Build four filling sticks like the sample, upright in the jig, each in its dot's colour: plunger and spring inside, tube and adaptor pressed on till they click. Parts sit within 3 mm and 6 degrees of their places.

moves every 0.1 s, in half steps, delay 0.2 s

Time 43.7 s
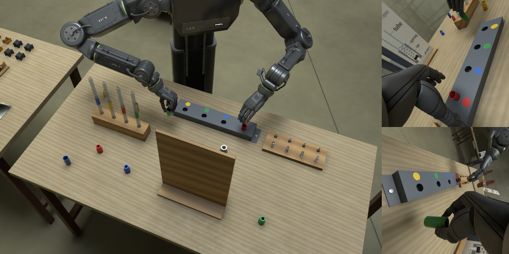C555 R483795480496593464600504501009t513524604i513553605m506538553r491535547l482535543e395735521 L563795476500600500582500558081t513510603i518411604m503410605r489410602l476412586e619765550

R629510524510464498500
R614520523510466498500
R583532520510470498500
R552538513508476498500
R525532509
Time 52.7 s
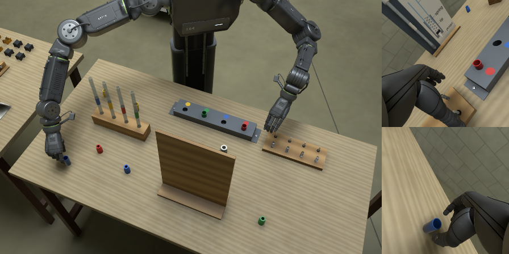C555 R377807434500600500512500401025t513513604i513566605m505536562r492533555l482533550e394724516 L585795466500600500562500579081t513510603i518411604m503410605r489410602l476412586e626758553

hold
hold
L503498503
R502496502
hold
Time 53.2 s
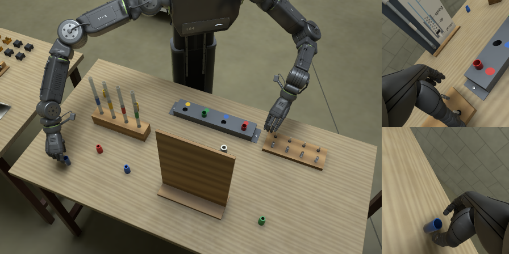C555 R377807434500600500512500401025t513513604i513566605m505536562r492533555l482533550e394724515 L585795466500600500562500579081t513510603i518411604m503410605r489410602l476412586e626758553

hold
R503498503
hold
hold
R502510502t500505500i500495500
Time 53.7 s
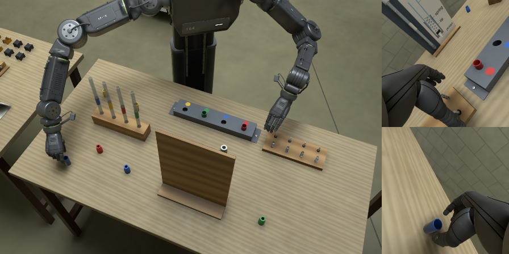C555 R377807433500600500512500401025t513513604i513566605m505536562r492533555l482533550e394724516 L585794466500600500562500579081t513510603i518411604m503410605r489410602l476412586e627758553

R502520502
R502528502t500505500i500495500
R500528502t500504500i500495500
Rt500504500i500495500
Rt500504500i500495500
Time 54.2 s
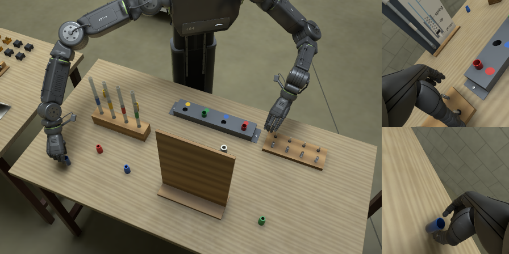C555 R377810434500600500512500401019t513517604i513561605m505536562r492533555l482533550e395726515 L585794466500600500562500579081t513510603i518411604m503410605r489410602l476412586e627758553

Rt500504500i500495500
R502498502t500504500i500495500
Rt500504500i500494500
R502496502t500501499i500497499
R505480503500496500500t500505499i500494498m500500499
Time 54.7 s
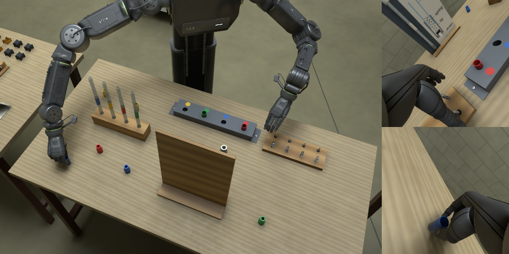C555 R377812434500600500512500401010t513523605i513555606m505536562r492533555l482533550e395728514 L585794466500600500562500579081t513510603i518411604m503410605r489410602l476412586e627758553

R509456504502490500500t501510497i502490496m500500497r500500498l500500498
R526428506502482500500t501513496i502489496
R543406511503474497500m500500497r500500497
R560390513505470497500i501489497m500500497l501500498
R573382516505466497500t501512497r500500498
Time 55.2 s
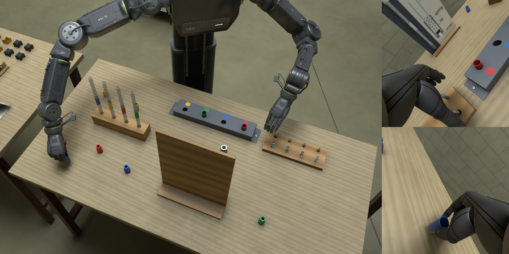C555 R379807434500600501517501401008t513523604i514552605m505537560r492533554l482533548e394724515 L585794466500600500562500579081t513510603i518411604m503410605r489410602l476412586e627758553

R582378516505466497500m500500497r500500498l501501498
R586378517507466496500
R588376517507466496500t501511497i502488496m500500497r500500498l500500498
R590378518507466496500
R590378518505466497500m500500498r500501498l500500498
